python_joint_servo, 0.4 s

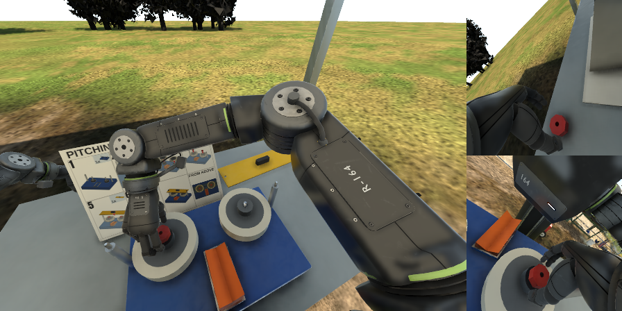R joints 109 -8 -105 83 149 -81 -102, 308 135 173, 0 0 -100, -100 0 0, 51, tips 12 8 104, 20 71 106, 5 71 106, -8 33 56, -18 33 50. L joints 92 61 -115 52 137 -46 -55, 591 498 56, 0 0 -100, -89 46 0, 61, tips 12 -3 105, 20 -76 105, 5 -76 105, -8 -34 56, -18 -33 50. Torso joints 643. Base. Camera 137 -8 541, 74 -10 -66, -13 -99 0
right.servo_j([1.903, -0.147, -1.835, 1.448, 2.602, -1.408, -1.785])
right.gripper.move(0.051)
right.move_thumb(0.012, 0.008, 0.104)
right.move_index(0.020, 0.071, 0.106)
right.move_middle(0.005, 0.071, 0.106)
right.move_ring(-0.008, 0.033, 0.056)
right.move_little(-0.018, 0.033, 0.050)
left.servo_j([1.608, 1.073, -2.011, 0.916, 2.390, -0.809, -0.968])
left.gripper.move(0.061)
left.move_thumb(0.012, -0.003, 0.105)
left.move_index(0.020, -0.076, 0.105)
left.move_middle(0.005, -0.076, 0.105)
left.move_ring(-0.008, -0.034, 0.056)
left.move_little(-0.018, -0.033, 0.050)
torso.move(0.643)
base.move(0.000, 0.000, 0.000)

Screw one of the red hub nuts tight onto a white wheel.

right.servo_j([1.903, -0.149, -1.836, 1.447, 2.600, -1.406, -1.783])
right.gripper.move(0.041)
right.move_thumb(0.012, 0.013, 0.104)
right.move_index(0.020, 0.068, 0.106)
right.move_middle(0.005, 0.066, 0.106)
right.move_ring(-0.008, 0.034, 0.056)
right.move_little(-0.017, 0.033, 0.049)
left.servo_j([1.607, 1.073, -2.011, 0.915, 2.391, -0.809, -0.970])
left.move_thumb(0.013, -0.002, 0.105)
left.move_index(0.020, -0.075, 0.105)
